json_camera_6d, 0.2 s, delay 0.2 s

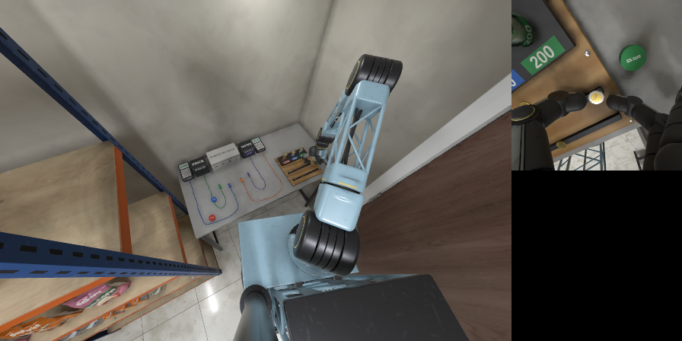R 401 -54 1209, 0 52 85, 99 14 -9, 27, tips 0 -26 158, 30 123 158, 0 24 160, -30 124 157. Base. Camera 1827, 0 -52 -85
{"arm": {"position": [0.401, -0.054, 1.209], "rotation": [0.168, -0.840, 0.516, 0.986, 0.144, -0.088], "gripper": 0.027, "thumb": [0.000, -0.026, 0.158], "index": [0.030, 0.123, 0.158], "middle": [0.000, 0.024, 0.160], "ring": [-0.030, 0.124, 0.157]}, "base": [0.000, 0.000, 0.000]}

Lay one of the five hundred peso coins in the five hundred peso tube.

{"arm": {"position": [0.401, -0.052, 1.211], "rotation": [0.169, -0.840, 0.516, 0.986, 0.144, -0.088], "gripper": 0.013, "thumb": [0.000, -0.020, 0.158], "index": [0.030, 0.126, 0.156], "middle": [0.000, 0.015, 0.160], "ring": [-0.030, 0.124, 0.157]}, "base": [0.000, 0.000, 0.000]}
